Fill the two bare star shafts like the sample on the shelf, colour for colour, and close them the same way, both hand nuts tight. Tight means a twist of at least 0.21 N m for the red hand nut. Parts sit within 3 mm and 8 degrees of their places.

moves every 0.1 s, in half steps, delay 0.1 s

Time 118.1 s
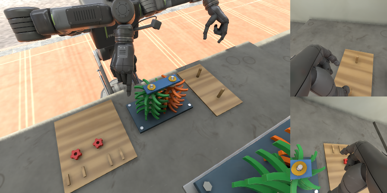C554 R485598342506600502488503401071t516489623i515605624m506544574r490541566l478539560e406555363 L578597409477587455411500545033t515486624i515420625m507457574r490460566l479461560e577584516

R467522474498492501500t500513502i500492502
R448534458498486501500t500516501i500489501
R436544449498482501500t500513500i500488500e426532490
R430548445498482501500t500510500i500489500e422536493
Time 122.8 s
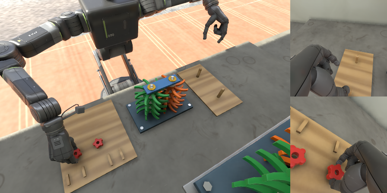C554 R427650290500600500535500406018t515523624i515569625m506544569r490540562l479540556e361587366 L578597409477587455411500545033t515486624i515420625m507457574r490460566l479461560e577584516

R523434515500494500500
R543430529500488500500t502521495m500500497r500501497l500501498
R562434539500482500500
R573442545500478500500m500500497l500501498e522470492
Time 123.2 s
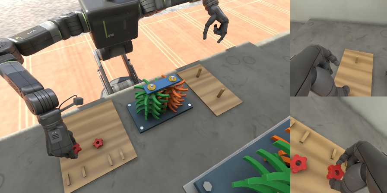C554 R431638292500600499539499408018t515523624i515569625m506544566r490541558l479540553e361584366 L578596409477587455411500545033t515486624i515420625m507457574r490460566l479461560e577584516

R578446548500478500500
R579444549500478500500m500501498r500501499l500501499
R577446550502478499500
R576446548502478499500
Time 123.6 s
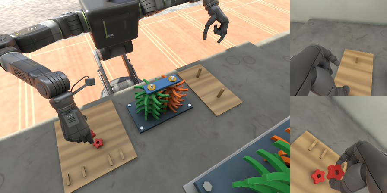C554 R448626302500600499553499415018t515523624i515569625m506544563r490541557l478541551e367578364 L578597409477587455411500545033t515486624i515420625m507457574r490460566l479461560e577584516

R576446548500478500500
R576446548500478500500
R574446549500478500500t501517496i502483496r499501499
R575448546500478500500t501510498i501489498e550468492
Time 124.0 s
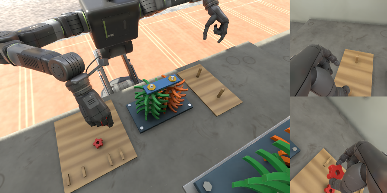C554 R464615312500600500566500425018t515524624i515569625m506545562r490542556l478542551e375573361 L578597409477587455411500545033t515486624i515420625m507457574r490460566l479461560e577584516

R576448548500478500500t501508498i501491498
R576448548501480497500
R577452550501478497500
R579458551500476500500
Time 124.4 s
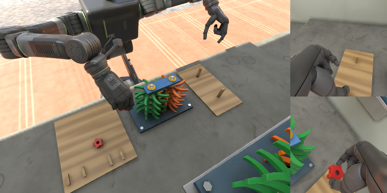C554 R481605322500600500577500436019t515523624i515569625m506545562r490543556l478542551e387567360 L578597409477587455411500545033t515486624i515420625m507457574r490460566l479461560e577584516

R581468551500476500500
R584476552499476498500
R584488554499476498500
R587496555500476500500e578492509
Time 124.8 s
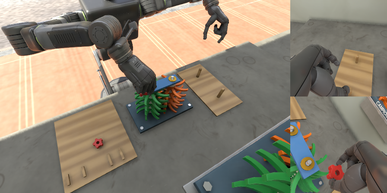C554 R499598333500600500587500451019t515522624i515569625m506545562r490543556l478542551e401564359 L578597409477587455411500545033t515486624i515420625m507457574r490460566l479461560e577584516

R584500554500476500500
R582502552499476498500
R569504547499480498500
R554502535499484498500
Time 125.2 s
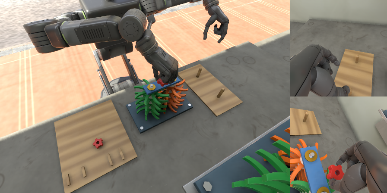C554 R518598344500600500595500468019t515522624i515569625m506545562r490543556l478542551e418563361 L578597410477587455411500545033t515486624i515420625m507457574r490460566l479461560e577584516

R529500519499490498500
R507500508
hold
hold
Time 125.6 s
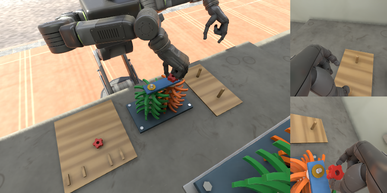C554 R526599349500600499597500475019t515522624i515569625m506545562r490543556l478542551e425565363 L578597409477587455411500545033t515486624i515420625m507457574r490460566l479461560e577583516

hold
hold
R496498500
Rt499510498
hold
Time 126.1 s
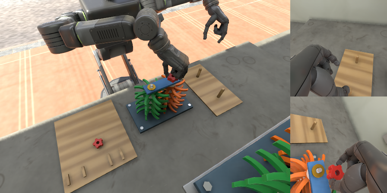C554 R526599349500600499597500475019t515522624i515569625m506545562r490543556l478542551e425565363 L578597409477587455411500545033t515486624i515420625m507457574r490460566l479461560e577583516

hold
R501500525
R505502547
R506508543
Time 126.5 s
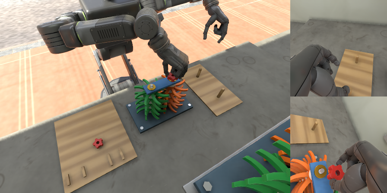C554 R526599352500600500597499475019t514523624i515569625m506545562r490543556l478542551e425564363 L578597409477587455411500545033t515486624i515420625m507457574r490460566l479461560e577584516

R503512525
R500514511
R497512503500502500500
R497506499500516500500t502509498
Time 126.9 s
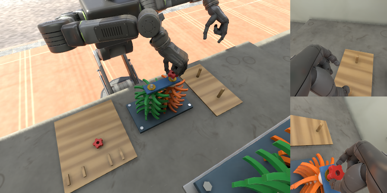C554 R527602357500600499597500475019t514523624i515569625m506545562r490543556l478542551e425564363 L578597409477587455411500545033t515486624i515420625m507457574r490460566l479461560e577583516

R497500499500530500500
R496496500500538500500
R496496501500538500500
R496496500500540500500t502511498i502489498
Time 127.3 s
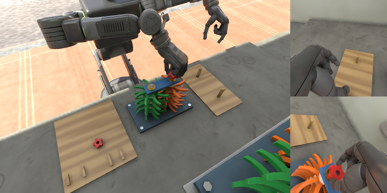C554 R527603357500600500589500455019t514523624i515569625m506545562r490543556l478542551e426562364 L578597409477587455411500545033t515486624i515420625m507457574r490460566l479461560e577584516

R496496500500540500500t502513497i502487497e514470520
R496496501500538500500t502515497i502485496
R498496501500538500500t501513498i501487497
R498496501500538500500t502514497i501484496
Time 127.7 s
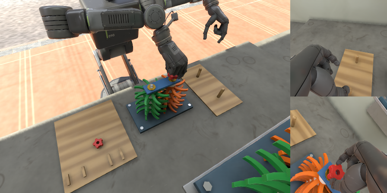C554 R527603356500600500573500431018t514524624i516569625m506545562r490543556l478542551e428556368 L578597409477587455411500545033t515486624i515420625m507457574r490460566l479461560e577584516

R496496500500538500500t503517496i502483496
R496498500500540500500t503519495i502481495
R496496500500538500500t502515496i502485496
R496496501498524501500t500505499i500495499
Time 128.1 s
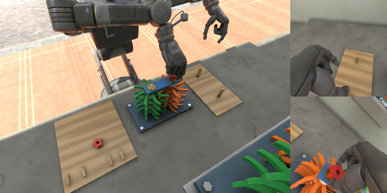C554 R527603356500600500550499414018t514524624i515569625m506545562r490543556l478542551e433553372 L578597409477587455411500545033t515486624i515420625m507457574r490460566l479461560e577584516

Rt499499500i500501500
Rt500498500i500501500
Rt500498500i500502500
Rt500498500i500502500
Rt500495500i500505500m500500502r500499501l500499501
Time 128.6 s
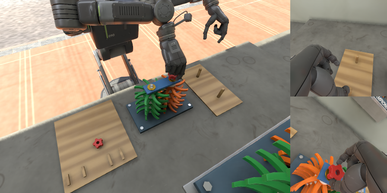C554 R527603356500600499544499410021t514522624i515572626m506545562r490543556l478542551e436552374 L578597409477587455411500545033t515486624i515420625m507457574r490460566l479461560e577584516

Rt500491500i500509500m500499506r500499502l500500503
Rt501492500i500507500m500498507r500498506l500499504
Rm500499507r500499504l501497504
Rm500500506l501498504
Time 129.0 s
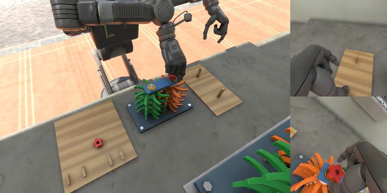C554 R527603356500600499544499410033t514514624i515580626m506543568r490541559l478541554e436552374 L578597409477587455411500545033t515486624i515420625m507457574r490460566l479461560e577584516

Rr500500502l501499504
hold
Rr500500502
Rr500500502
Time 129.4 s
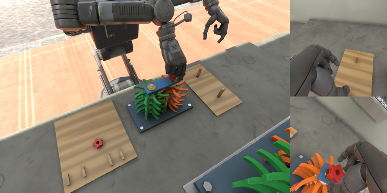C554 R527603356500600499544499410035t515512624i515581626m506543574r490541563l478539559e436552374 L578597409477587455411500545033t515486624i515420625m507457574r490460566l479461560e577584516

Rr500500502
Rr500500502
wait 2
R489500500497492497500
R483502500493484494500
R474504499490478491500
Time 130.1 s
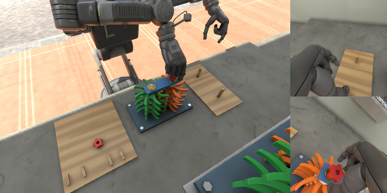C554 R527603356500600498546498411035t515512624i515581626m506543574r490541565l478539559e434552373 L578597410477587455411500545033t515486624i515420625m507457574r490460566l479461560e577584516

R471504498488474490500
R470504501485472489500
R472506504485474489500
R476508511486482490500
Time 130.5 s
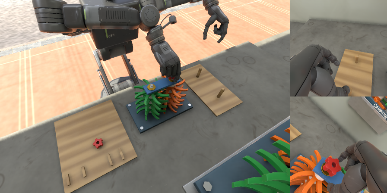C554 R522604355509599490561487422035t515512624i515581626m506543574r490541565l478539559e423552368 L578597409477587455411500545033t515486624i515420625m507457574r490460566l479461560e577584516

R482508520488492490500
R479502525
R475500529
R479498536
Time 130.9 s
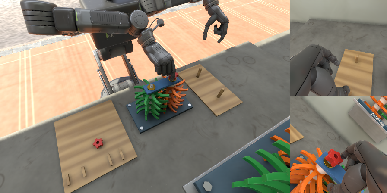C554 R518606358516597482566476429036t515512624i514584626m506543574r490541565l478539559e416552367 L578597409477587455411500545033t515486624i515420625m507457574r490460566l479461560e577584516

R490496542i501495500
R512498543i502494500
R529498536t500501500i503495500
R539500519i503499500
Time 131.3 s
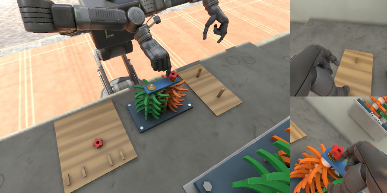C554 R515606365516597482565476428034t515512624i513580625m506543574r490541565l478539559e417550368 L577596409477587455411500545033t515486624i515420625m507457574r490460566l479461560e577584516

R540500500e536500510
R533500481i502504500
R520500469i501505501
R502500461i500507501
